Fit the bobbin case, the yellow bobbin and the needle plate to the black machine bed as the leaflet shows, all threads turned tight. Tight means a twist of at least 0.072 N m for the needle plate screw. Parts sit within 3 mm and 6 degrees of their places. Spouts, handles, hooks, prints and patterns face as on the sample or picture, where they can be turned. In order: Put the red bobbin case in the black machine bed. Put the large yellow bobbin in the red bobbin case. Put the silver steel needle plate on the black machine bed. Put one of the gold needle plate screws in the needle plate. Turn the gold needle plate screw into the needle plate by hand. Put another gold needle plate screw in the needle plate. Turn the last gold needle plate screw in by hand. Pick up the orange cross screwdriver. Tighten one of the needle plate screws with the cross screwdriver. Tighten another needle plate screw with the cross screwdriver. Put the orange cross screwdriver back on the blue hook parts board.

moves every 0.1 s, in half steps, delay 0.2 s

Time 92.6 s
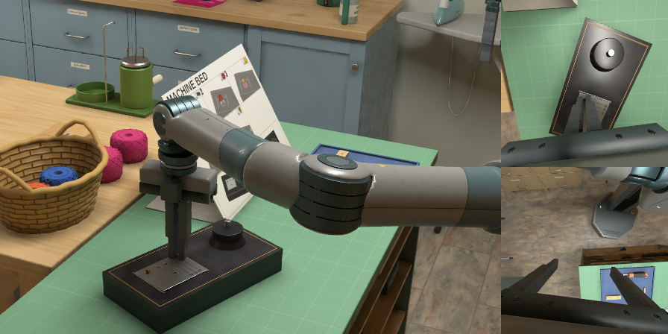C525 R646641719500600500444500417128e719605750 L471698574499600500588500452008e530633513

L504502500499636498500
L504502500499636498500
L504502500499636498500e498506504
L504502500499636498500
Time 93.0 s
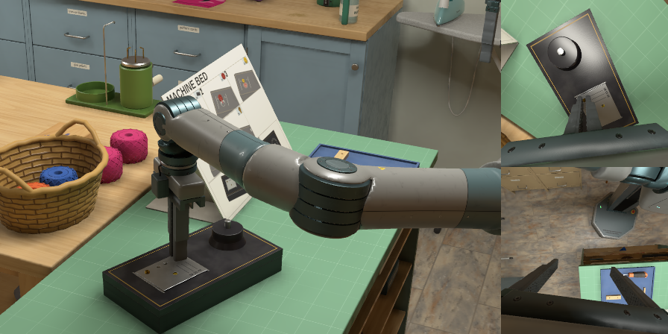C525 R646641719500600500444500417128e719605750 L471698574499600500526500404008e530634513

L504502500500628500500
L503502498500592500500
hold
hold
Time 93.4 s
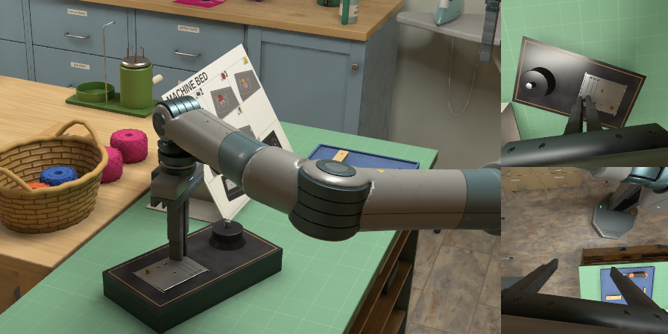C525 R646641719500600500444500417128e719605750 L471698574500600500451500413008e530635513

hold
hold
L504502500499498498510
L504502500499488498507
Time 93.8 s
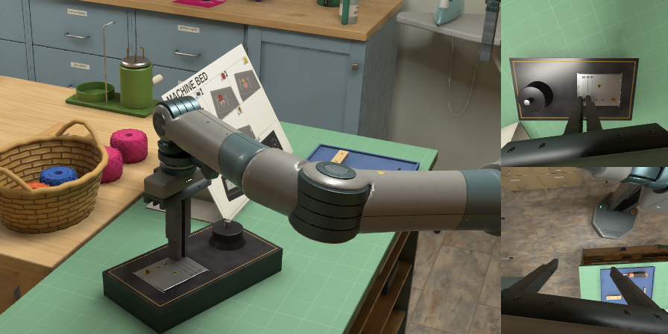C525 R646641719500600500444500417128e719605750 L471698574499600500440500420008e530636513

L503502501500450500500e499494505
L502498499500408500500
L502494499500380500500
L502494499500368500500
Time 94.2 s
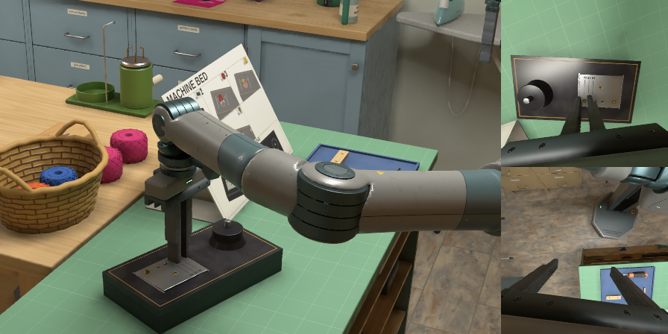C525 R646641719500600500444500417128e719605750 L471699574500600500454500411015e530635513

L503496501500364500500e500490504
L503496501500362500500
L503496501500362500500
L502498499500364500500
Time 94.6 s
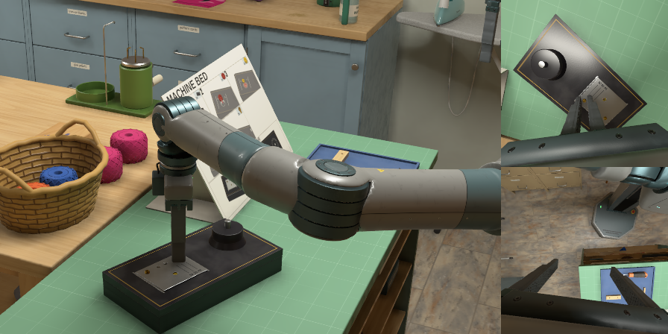C525 R646641719500600500444500417128e719605750 L471698574500600500530500405015e530634513

L502498499500364500500e500492504
L502498499500364500500
L502496499500362500500
L502498499500362500500
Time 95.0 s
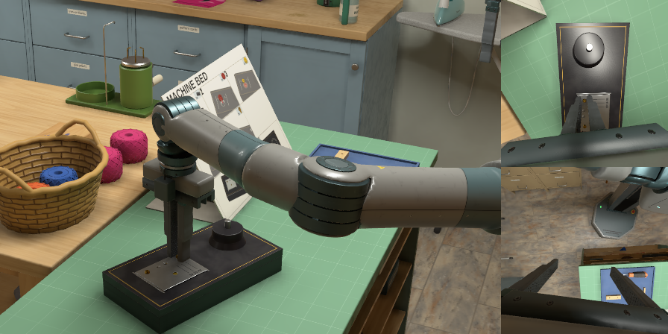C525 R646641719500600500444500417128e719605750 L471698574500600500590500457015e530633513

L502498499498362501500e500490504
L502498499498364501500
L503498501498364501500
L503498501501364502500
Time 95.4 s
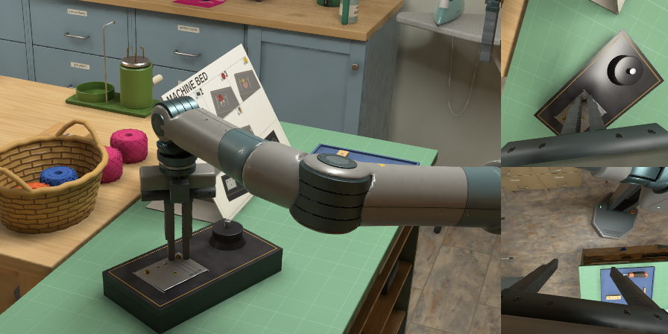C525 R646641719500600500444500417128e719605750 L471698574501600500593500537015e531632514

L503498501501362502500e499492505
L502498499500362500500
L502498499500362500500
L502496499500364500500e500488507
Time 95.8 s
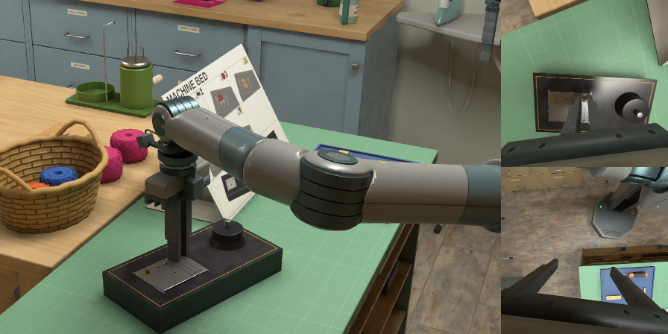C525 R646641719500600500444500417128e719605750 L471698574500600500536500593015e531630514

L502498499500364500500
L503496501500364500500
L503498498500362500500
L502498499500362500500e498490508
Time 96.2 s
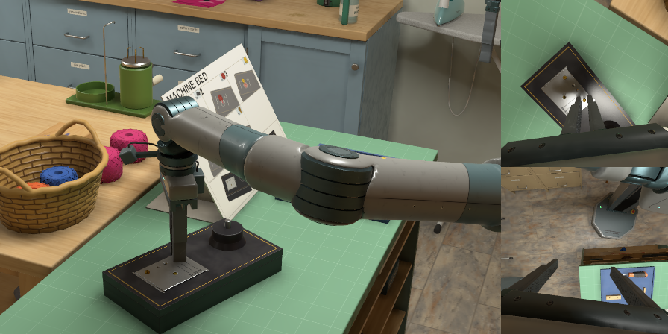C525 R646641719500600500444500417128e719605750 L471698574500600500457500590015e531629514

L502498499500362500500
L503498501500364500500
L503498501500364500500
L503498498500370500485e499484510
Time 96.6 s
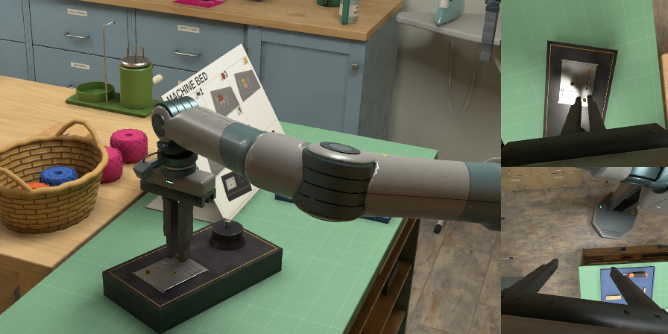C525 R646641719500600500444500417128e719605750 L471698574500600500405500530015e531627514

L502498499500406500500
L502496499500454500500
L504496500500524500500
L504496500500584500500
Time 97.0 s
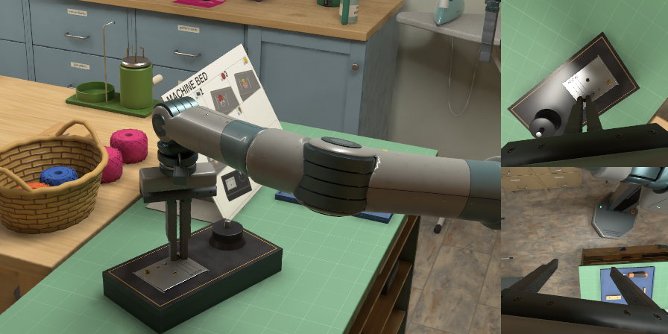C525 R646641719500600500444500417128e719605750 L471698574500600500407500463008e532625514

L504496500500622500500
L504496500500636500500
L504496500500640500500
L504496500500640500500e496506505
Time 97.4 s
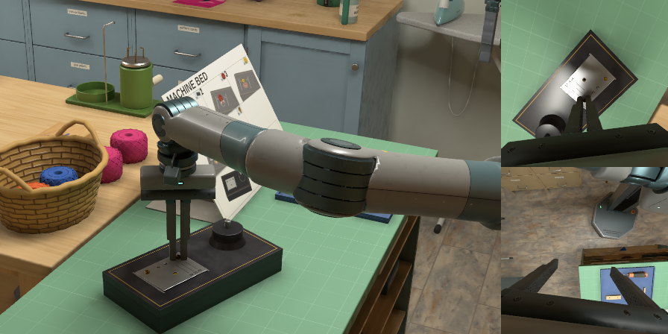C525 R646641719500600500444500417128e719605750 L471698574500600500400500509008e531627514

L503496501500640500500
L503496501500640500500
L503496501500640500500
L502496499500638500500e498508501
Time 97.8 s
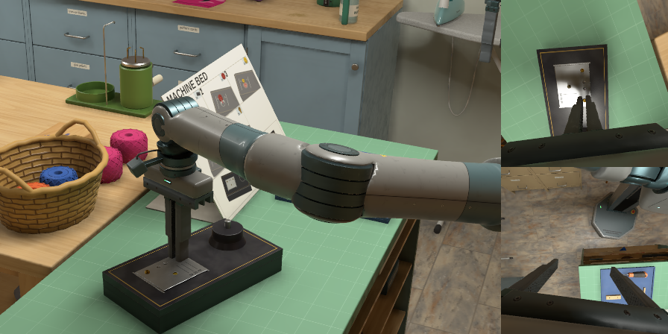C525 R646641719500600500444500417128e719605750 L471698574500600500440500580008e531629514

L502496499500638500500
L502496499500640500500
L503496501500640500500e498504504
L503496501500640500500
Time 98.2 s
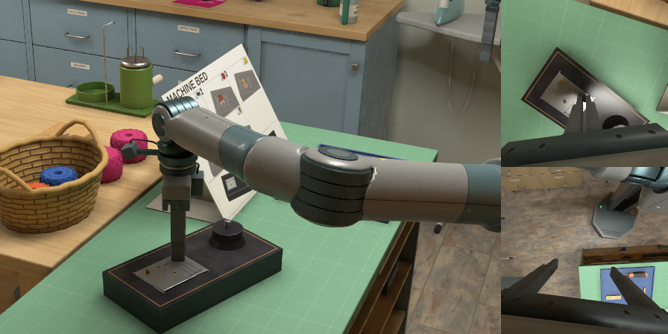C525 R646641719500600500444500417128e719605750 L471698574500600500518500598008e531631514

L503496501500640500500
L503496501502640499500
L503496501502638499500e498506504
L503496501500638500500
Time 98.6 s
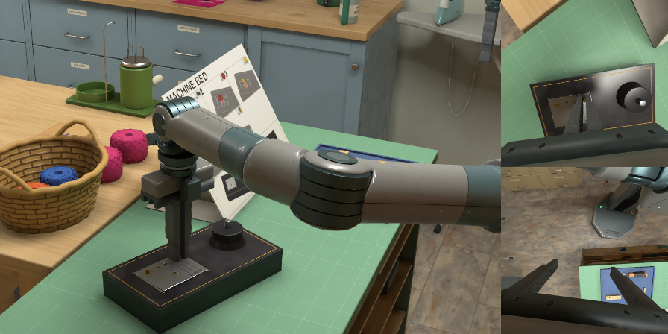C525 R646641719500600500444500417128e719605750 L471698574500600499585500552008e531632513

L503496501500638500500
L503496501500640500500
L503496501500640500500e498504504
L504496500500640500500
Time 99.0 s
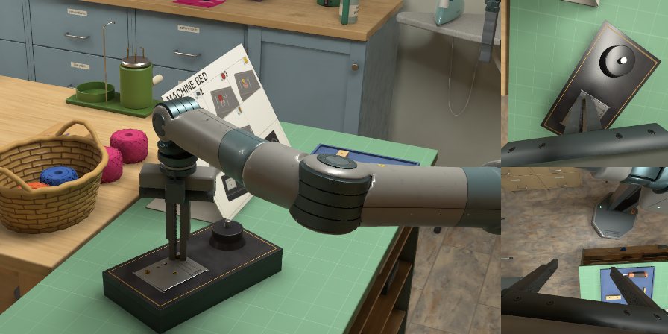C525 R646641719500600500444500417128e719605750 L471698574500600500596500473008e530633513

L504496500500640500500
L504496500500640500500
L504496500500638500500e496504505
L504496500500638500500
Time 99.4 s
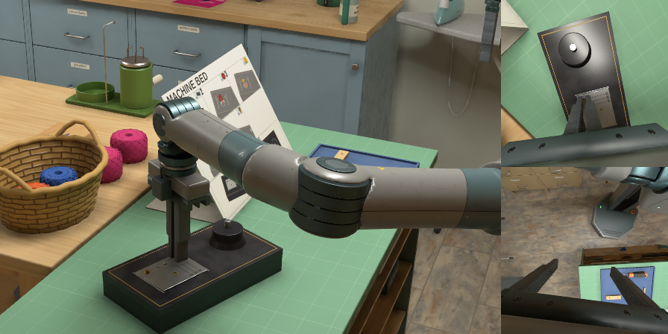C525 R646641719500600500444500417128e719605750 L471698574499600500544500410008e530635513

L504496500499638498500
L504496500499632498500
L504496500499594498500e499500505
L504496500500550500500
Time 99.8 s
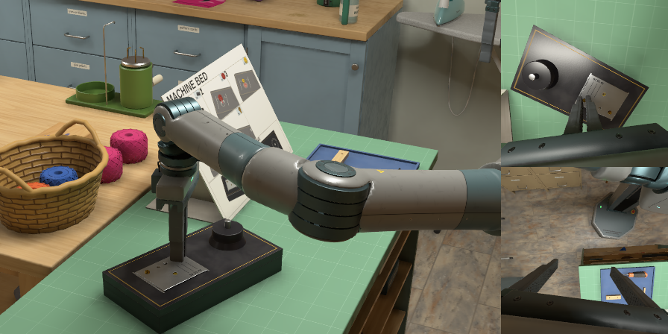C525 R646641719500600500444500417128e719605750 L471698574500600500464500407008e530636513

hold
hold
hold
hold
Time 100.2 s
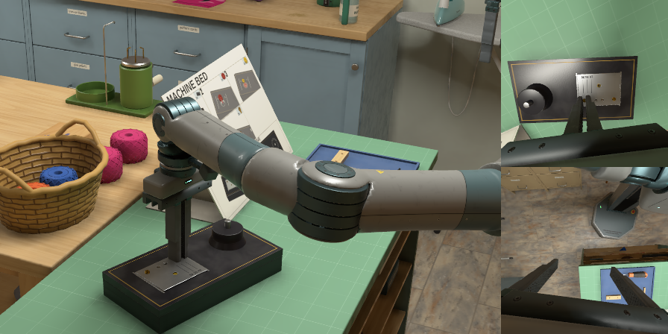C525 R646641719500600500444500417128e719605750 L471698574500600500437500423008e530635513

L504496500500496500510
L504496500500486500507
L502496499500448500500
L502498499500406500500
L502500499500376500500e499494505
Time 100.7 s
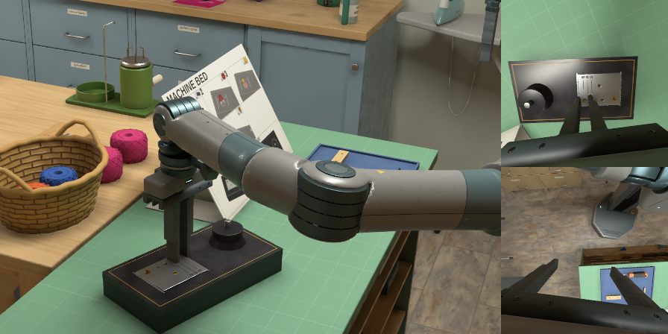C525 R646641719500600500444500417128e719605750 L471698574500600500440500420015e530635513

L502500499500366500500
L502498499500362500500
L502498499500362500500
L502498499500362500500e500492504
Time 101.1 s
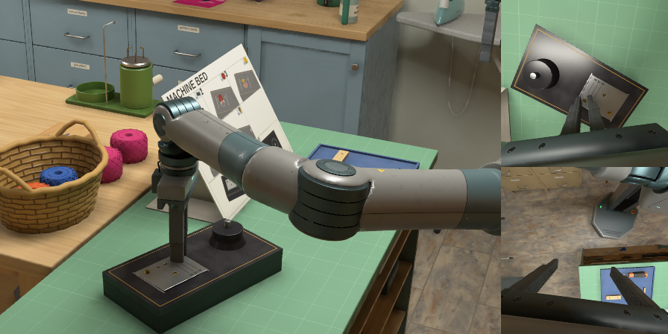C525 R646641719500600500444500417128e719605750 L471698574500600500507500400015e530634513

L502498499500362500500
L502496499500362500500
L503496501501362502500
L503498501501362502500e499490505
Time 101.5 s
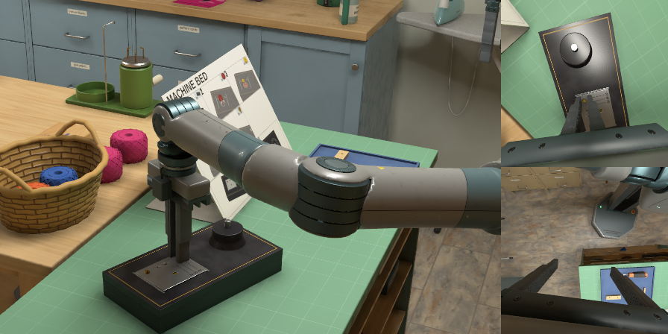C525 R646641719500600500444500417128e719605750 L471698574500600500578500438015e530633513

L502498499500362500500
L502498499500362500500
L502498499500360500500
L503498501501360502500e499490505
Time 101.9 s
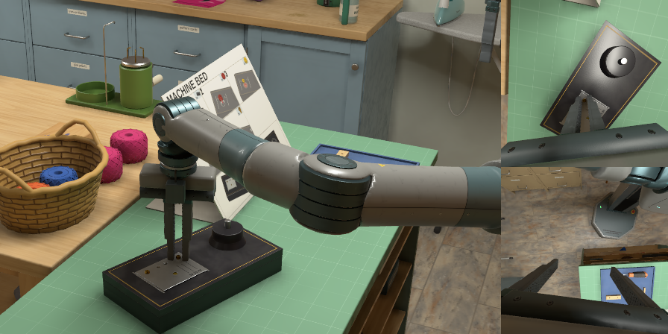C525 R646641719500600500444500417128e719605750 L471698574500600500599500515015e530632513

L503496501501362502500
L503496501500362500500
L502498499500362500500
L502498499500362500500e498490508
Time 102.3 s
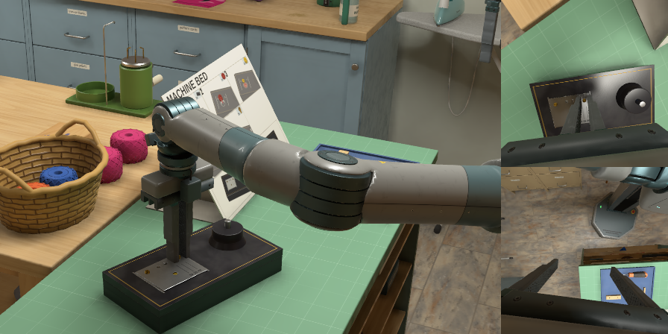C525 R646641719500600500444500417128e719605750 L471698574500600500556500583015e531631513

L502498499500362500500
L503496501500362500500
L502498499500362500500
L502498499500362500500e498490508
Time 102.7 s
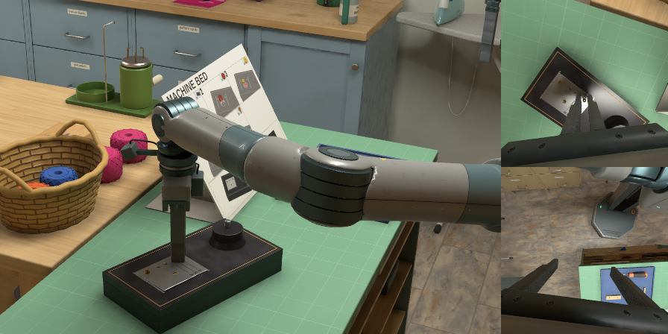C525 R646641719500600500444500417128e719605750 L471698574500600500476500597015e531629514

L502498499500362500500
L503496501500362500500
L504498500500362500500
L503498498500362500500e500486507
